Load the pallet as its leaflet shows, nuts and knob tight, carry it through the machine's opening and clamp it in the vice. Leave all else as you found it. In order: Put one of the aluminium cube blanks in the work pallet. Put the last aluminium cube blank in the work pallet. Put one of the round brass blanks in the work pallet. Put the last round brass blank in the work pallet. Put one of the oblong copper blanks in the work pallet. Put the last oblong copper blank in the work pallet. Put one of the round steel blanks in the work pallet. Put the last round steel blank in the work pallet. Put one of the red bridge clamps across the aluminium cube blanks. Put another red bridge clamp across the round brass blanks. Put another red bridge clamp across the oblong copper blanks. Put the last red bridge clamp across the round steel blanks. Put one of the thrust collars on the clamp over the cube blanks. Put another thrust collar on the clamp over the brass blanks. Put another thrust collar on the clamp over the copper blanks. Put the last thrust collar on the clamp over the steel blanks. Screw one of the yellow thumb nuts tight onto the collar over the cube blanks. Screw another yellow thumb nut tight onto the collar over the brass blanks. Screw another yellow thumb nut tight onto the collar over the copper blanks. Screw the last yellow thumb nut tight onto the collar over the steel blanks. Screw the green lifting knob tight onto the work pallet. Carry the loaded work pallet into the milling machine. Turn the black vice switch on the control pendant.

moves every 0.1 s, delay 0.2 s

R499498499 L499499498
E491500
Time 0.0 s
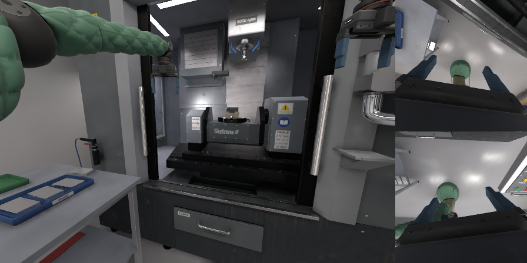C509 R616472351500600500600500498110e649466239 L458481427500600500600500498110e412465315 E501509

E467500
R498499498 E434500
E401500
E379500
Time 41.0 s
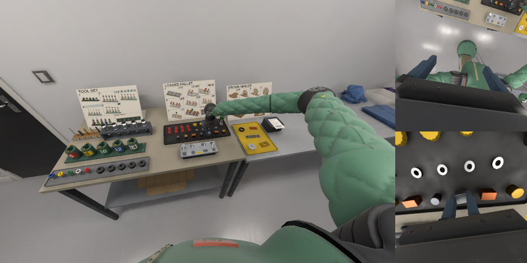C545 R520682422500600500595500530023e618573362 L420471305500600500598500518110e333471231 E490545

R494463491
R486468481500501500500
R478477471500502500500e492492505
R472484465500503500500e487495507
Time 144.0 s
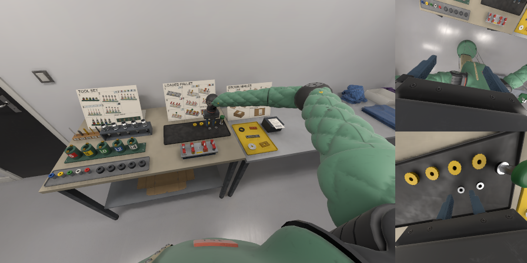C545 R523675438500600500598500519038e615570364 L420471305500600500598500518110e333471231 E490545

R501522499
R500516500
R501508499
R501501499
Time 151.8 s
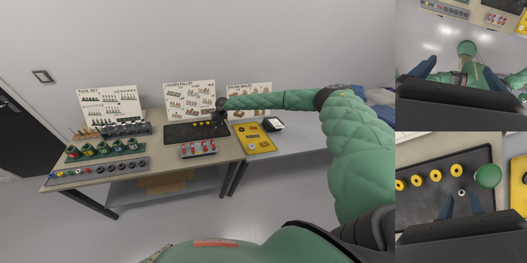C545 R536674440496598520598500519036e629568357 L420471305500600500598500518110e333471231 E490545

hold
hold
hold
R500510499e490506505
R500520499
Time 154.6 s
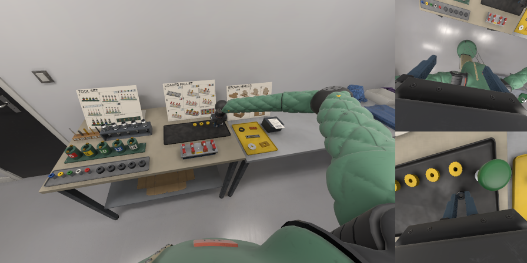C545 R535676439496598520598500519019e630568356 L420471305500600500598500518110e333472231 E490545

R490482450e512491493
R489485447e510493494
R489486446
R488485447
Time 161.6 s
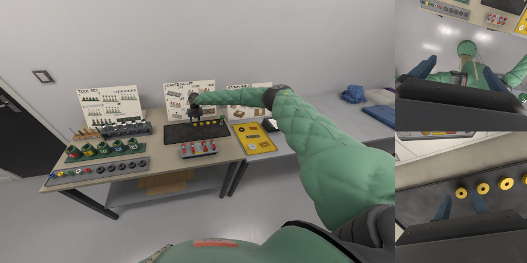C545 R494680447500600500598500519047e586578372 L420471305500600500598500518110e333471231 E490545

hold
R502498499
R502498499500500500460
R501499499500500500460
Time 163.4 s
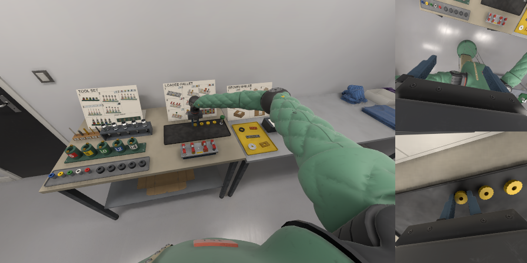C545 R494684447500600500598500519028e585580372 L420471305500600500598500518110e334471231 E490545

R496478480
R492483463
R491484455e510490499
R490485452
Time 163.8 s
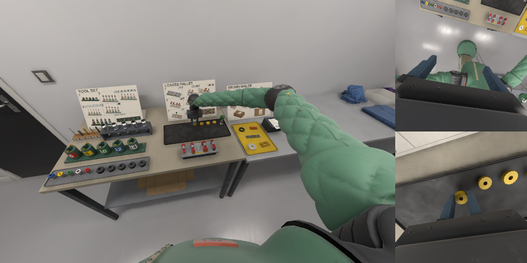C545 R493677441500600500598500519028e589576372 L420471305500600500598500518110e333471231 E490545

R490485454
R489486453
R489486454
R490486454
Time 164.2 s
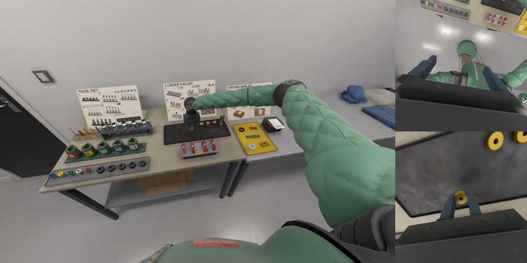C545 R487671419500600501598500519028e596570371 L420471305500600500598500518110e333471231 E490545

R491485455
R490484453e499493501
R490485453e495494502
R489485453e495496502
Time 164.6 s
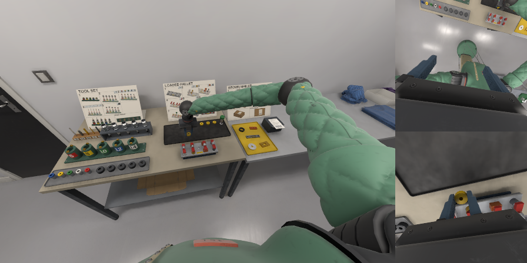C545 R483665400500600501598500519028e599566371 L420471305500600500598500518110e333471231 E490545

R490486454e494498502
R491487457
R494497472
R498507490
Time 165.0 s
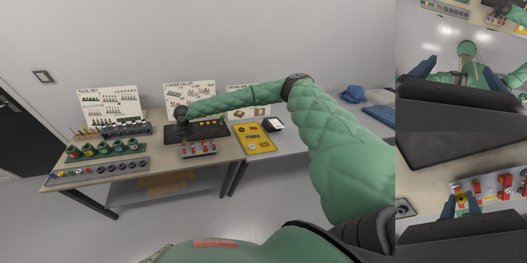C545 R478659380500600501598500519028e598564371 L420471305500600500598499518110e333471232 E490545

R501507498
hold
hold
hold
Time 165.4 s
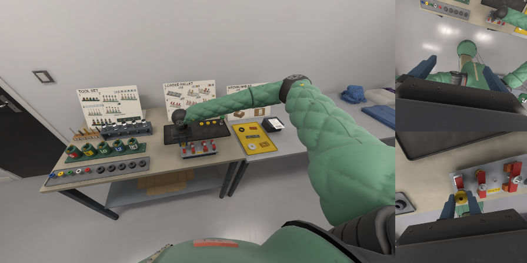C545 R478662378500600500598500519028e597566371 L420471305500600500598500518110e334471232 E490545

hold
hold
hold
R501499500
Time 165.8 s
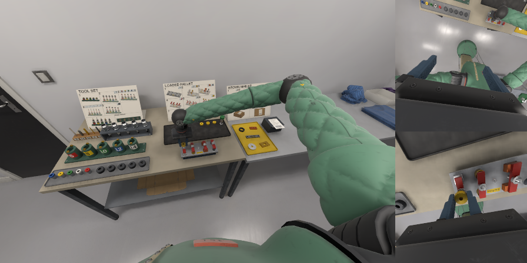C545 R478661378500600500598500519028e597565371 L420471305500600500598500518110e333471232 E490545

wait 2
R501498499
hold
R501499499
R501501499
R501502499500504500500
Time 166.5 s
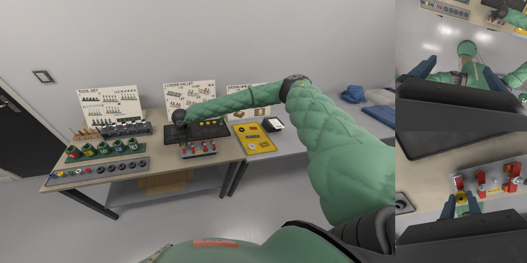C545 R478661378500600500598500519028e597565371 L420471305500600500598500518110e333471232 E490545

R501502499500512500500
R501501499500518500500
R502501499500519501500
R501501499501519501500
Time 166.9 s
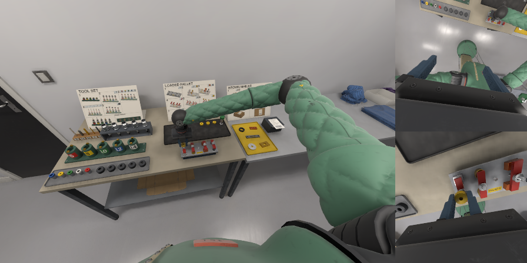C545 R478663378500600500600500508028e597567371 L420471305500600500598500518110e333471232 E490545

R501500499500519500500
R501501499500519500500
R501503500500519500500e497507500
R501503499500515500500
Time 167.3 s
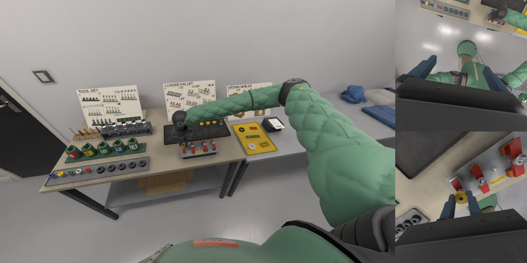C545 R478663378500600500598500482028e598569371 L420471305500600500598500518110e333471232 E490545

R501500499500507500500
hold
hold
R501500499500522500500
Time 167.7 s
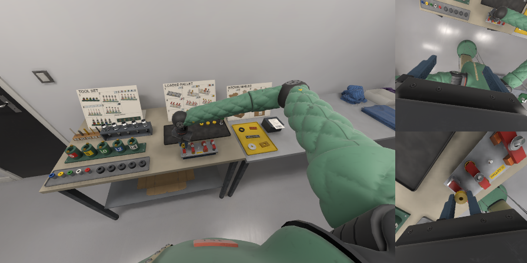C545 R478665378500600500593500462028e598571371 L420472305500600500598500518110e333471232 E490545

R501500499500545500500
R501500499500554501500e500513498
R501500499500554501500
R501500499500555500500
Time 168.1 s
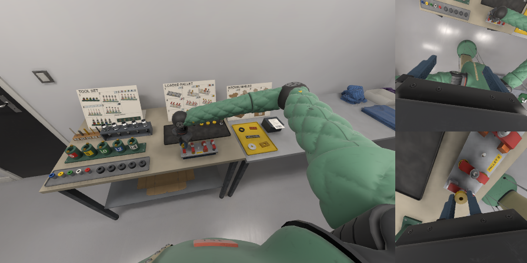C545 R478665378500600500569500427028e599574370 L420472305500600500598500518110e333471232 E490545

R501500498500555500500
R501500498500554501500
R501500498500555501500e500514497
R501500498500555501500
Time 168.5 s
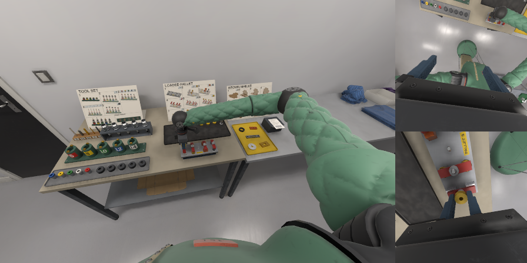C545 R478664378500600500495500400028e600580368 L420471305500600500598500518110e333471232 E490545

R501500498500554501500
R501500498500555501500
R501500499500555501500
R501500499500554501500e498516496
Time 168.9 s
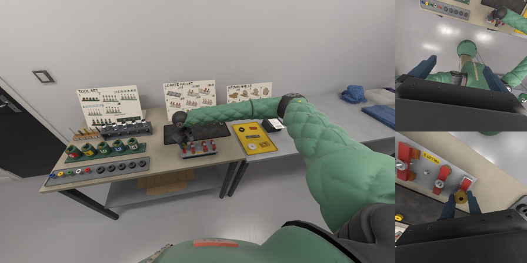C545 R478664378500600500432500427028e601584367 L420471305500600500598500518110e333471232 E490545

R501500499500555501500
R500500499499555501500
R500500499500554501500
R500500499500555501500e498517495
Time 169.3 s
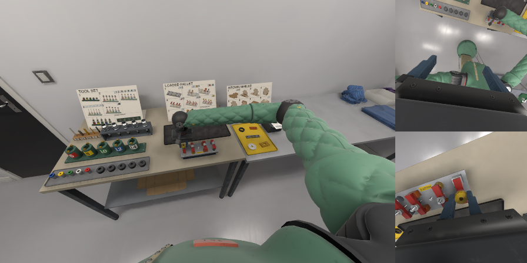C545 R478665378500600501401500510028e602593364 L420471305500600500598500518110e333471232 E490545

R500500499500555501500
R500500499500554501500
R500500499500551501500
R500500499500532501500
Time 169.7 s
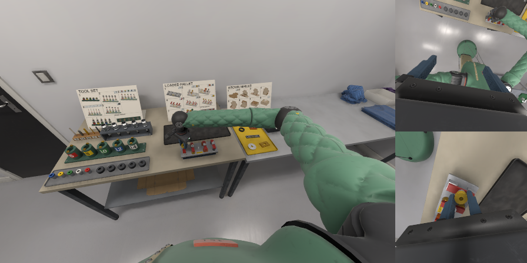C545 R477665378500600500439500579028e602600362 L420471305500600500598500518110e333471232 E490545

R500500499500512501500
hold
hold
R501499499500500500500
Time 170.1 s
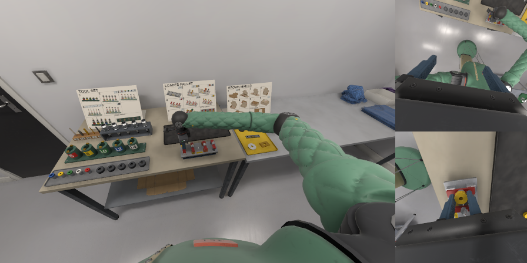C545 R477665378500600500474500596028e602603361 L420471305500600500598500518110e333471232 E490545

hold
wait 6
R501499499500496501512
R501499499500478501500
R501500499500459501500
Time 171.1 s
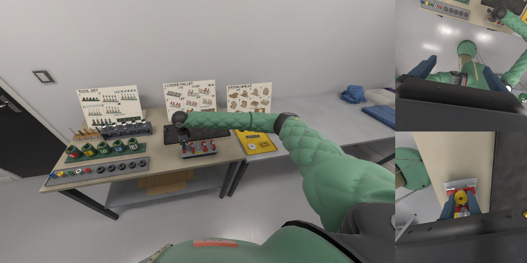C545 R478665378501600500473500596028e602603361 L420471305500600500598500518110e333471232 E490545

R501499500501449501500
R502498500501447500500e497482508
R501498499500445500500
R501498499500446500500
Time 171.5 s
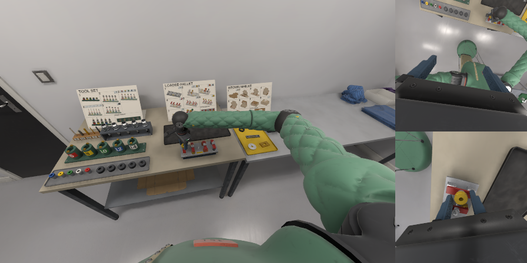C545 R478665378500600500423499563040e603597363 L420471305500600500598500518110e333471232 E490545

R501498499500445500500e495483507
R501499499500445500500
R501498500500445500500
R502499499500445500500
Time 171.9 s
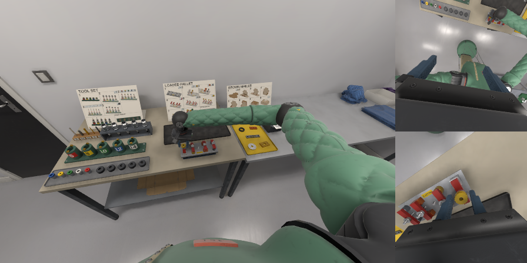C545 R478665378500600500400500497040e602591365 L420471305500600500598500518110e333471232 E490545

R501498499500446501500e495486505
R501499499500447500500
R501498500501446500500
R501499499500445500500
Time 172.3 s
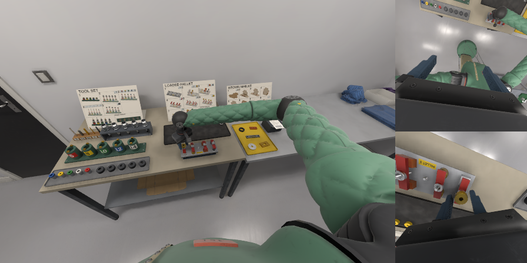C545 R478665378500600500434500425040e601585367 L420471305500600500598500518110e333471232 E490545

R501498499500446500500e495486505
R501498499500445500500
R502498499500446500500
R501499499500447500500
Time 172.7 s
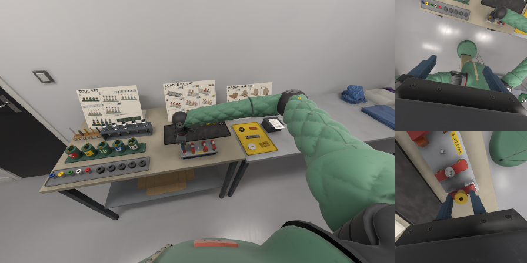C545 R478665378500600500520500402040e599577369 L420471305500600500598500518110e333471232 E490545

R501499499500447500500
R501498499500445500500e493488504
R501498499500444500500
R501498500500445500500
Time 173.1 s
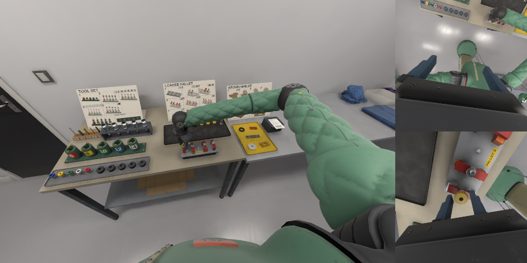C545 R478665378500600500585500447040e598572370 L420471305500600500598500518110e333471232 E490545

R501499499500447500500
R501498499500446500500e494490503
R501499499500446500500
R501499499500445500500
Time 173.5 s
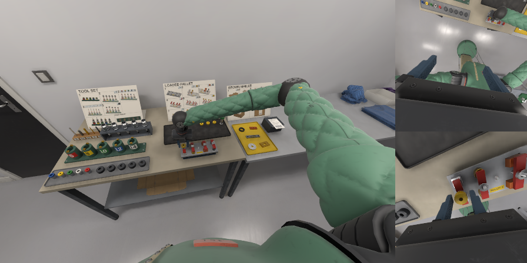C545 R478665378500600500599500517040e597568371 L420471305500600500598500518110e334471232 E490545

R501498499500445500500e492491503
R502498499501451500460
R501499499500487500500
R501499499500529500500
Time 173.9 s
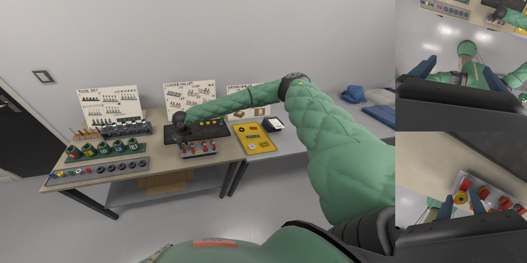C545 R478665378500600500556500583040e595563372 L420471305500600500598500518110e333471232 E490545

R501499499500551500500e500512499
R501499499500555500500
R501499499500556500500e500512499
R501499499500556501500
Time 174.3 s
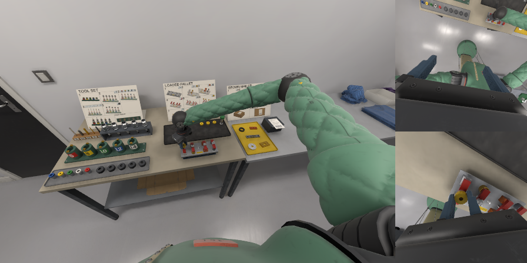C545 R478665378500600500572500569028e596564372 L420471305500600500598500518110e334471232 E490545

R501499499500556500500
R501499499500554500500
R501499499500556501500e501513498
R501499499500556501500
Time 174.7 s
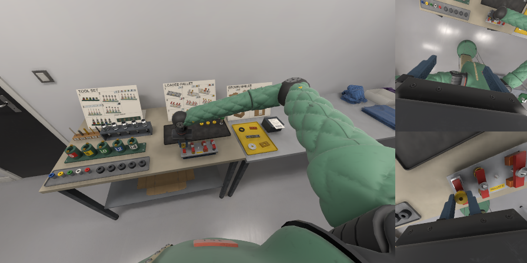C545 R478665378500600500600500494028e597569371 L420471305500600500598500518110e334471232 E490545

R501499499500555501500
R501499499500556501500
R501499499500556501500e500515497
R501499499500555501500
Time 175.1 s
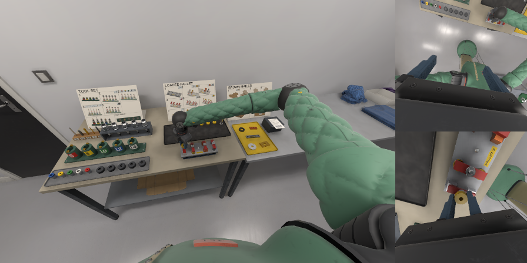C545 R478665378500600500554500416028e599576369 L420471305500600500598500518110e334471232 E490545

R501499499500554501500
R501499499500556501500e500515497
R501499499500555501500
R501499499500555500500
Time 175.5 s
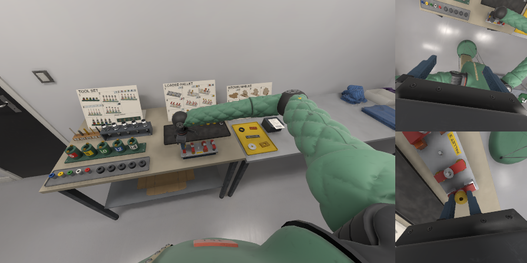C545 R478665378500600500474500403028e601582368 L420471305500600500598500518110e334471232 E490545

R501499499500555500500
R501499499500555501500
R501499499500555500500e499515496
R501499499500555500500
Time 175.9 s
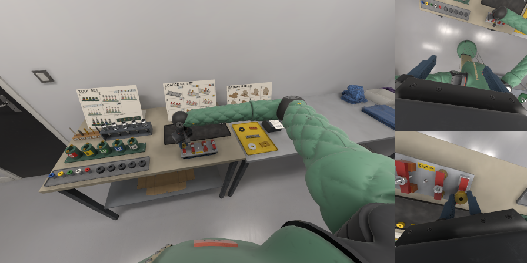C545 R478665378500600500416500446028e602587366 L420471305500600500598500518110e334471232 E490545

R501499499500555501500
R501499499500555501500
R501499499500555500500e498517495
R501499499500556501500
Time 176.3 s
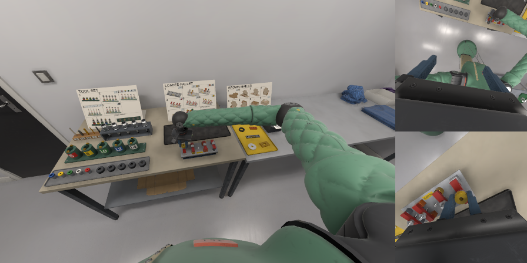C545 R478665378500600500403500525028e602594364 L420471305500600500598500518110e334471232 E490545

R501499499500556501500
R501499499500554500500e497518494
R501499499500534500500
R501499499500513500500
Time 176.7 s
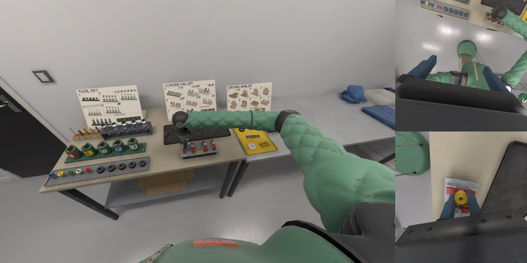C545 R478665378500600500462500592028e603603360 L420471305500600500598500518110e334471232 E490545

R501499499500502500500
hold
R501499499500498500512
R501499499500479500500
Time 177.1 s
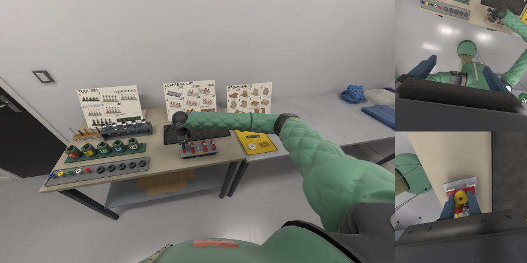C545 R478665378500600500482500598028e603604360 L420471305500600500598500518110e333471232 E490545

R501499499500458500500
R501498499500447500500
R501498499500445501500e497481508
R501499499500445501500
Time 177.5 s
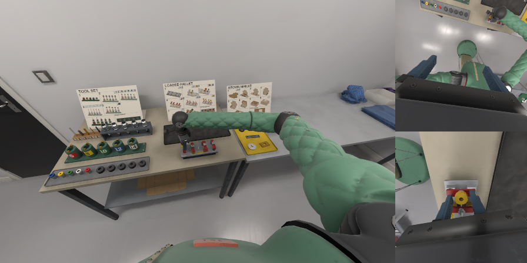C545 R478665378500600500443500583040e602599362 L420471305500600500598500518110e333471232 E490545

R501498500501444500500
R501498499501444500500
R501498499500446500500e495484507
R501498499500445500500
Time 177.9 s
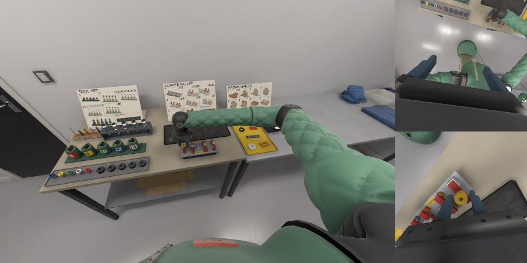C545 R478665378500600500403500524040e602594364 L420471305500600500598500518110e333471232 E490545

R501498499500446500500
R501498499500444500500
R502499499500444500500e495486505
R501498500500444500500
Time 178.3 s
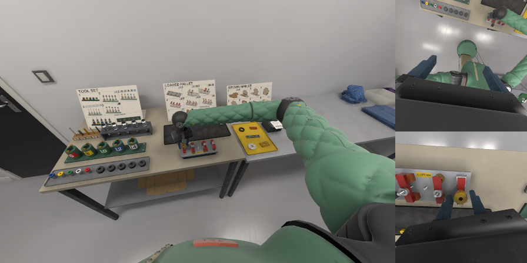C545 R478665378500600500422500437040e601585367 L420471305500600500598500518110e334471232 E490545

R501499499500445500500
R501499499500445500500e495486505
R501498499500445501500
R501498499500445500500
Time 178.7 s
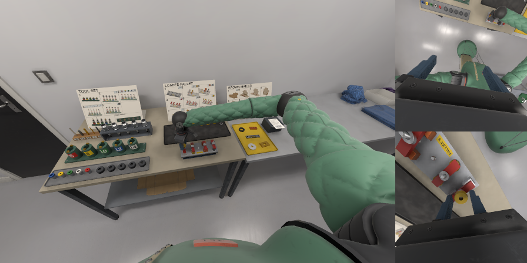C545 R478665378500600500495500400040e600578369 L420471305500600500598500518110e333471232 E490545

R501499499500444500500
R501498499500445500500e494487504
R501498499500445500500
R501498499501444500500
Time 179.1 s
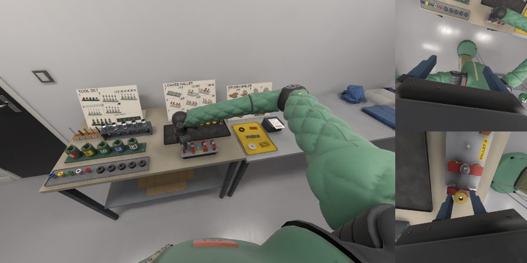C545 R478665378500600500569500428040e598573370 L420471305500600500598500518110e334471232 E490545

R501499499500445500500
R501499499500445500500
R501498500500445500500e494490503
R502499499500445500500
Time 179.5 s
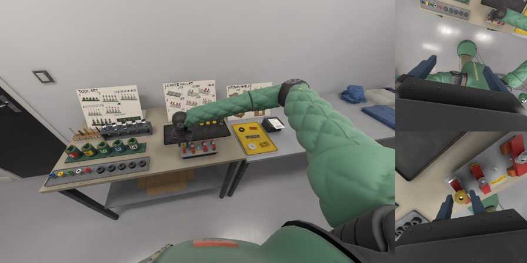C545 R478665378500600500600500504040e597568371 L420471305500600500598500518110e333471232 E490545

R501499499500445500500
R501498499500445500500e492491503
R501498499501450500460
R501499499500486500500
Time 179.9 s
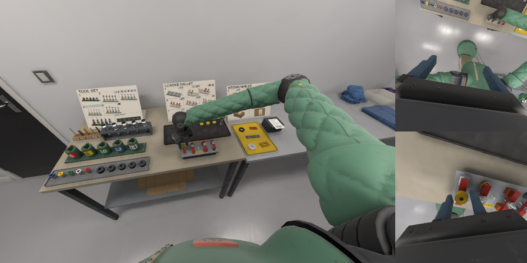C545 R478665378500600500565500576040e595563372 L420471305500600500598500518110e333471232 E490545

R502499499500529500500
R502499499500550500500e501511499
R501499499500555500500
R501499499500555500500
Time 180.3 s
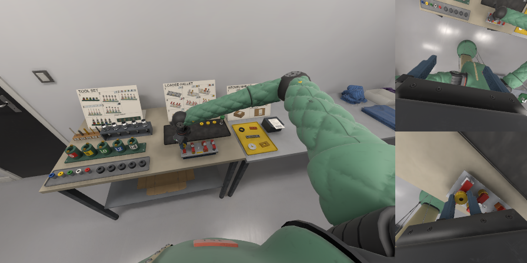C545 R478665378500600500565500576028e596564372 L420471305500600500598500518110e334471232 E490545

R501498499500556500500e499512499
R501498499500557500500
R501499498500555501500
R501499498500556501500
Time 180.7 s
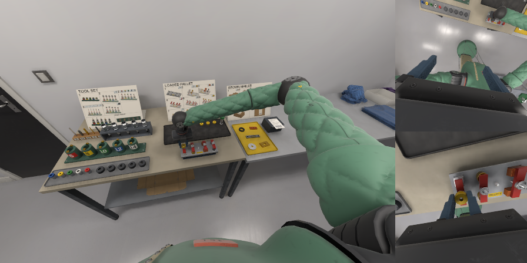C545 R478665378500600500600500503027e597569371 L420471305500600500598500518110e333471231 E490545

R501499499500555500500e500514498
R500499499500555501500
R500499499500556501500
R500499499500554501500e499513498
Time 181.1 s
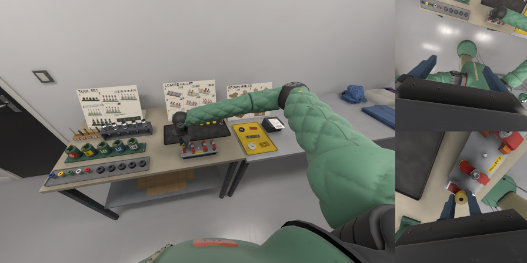C545 R478665378500600500577500436027e598573370 L420471305500600500598500518110e333471231 E490545

R500499499500556501500
R500499499500555501500
R500499499500555501500
R500499499500555501500
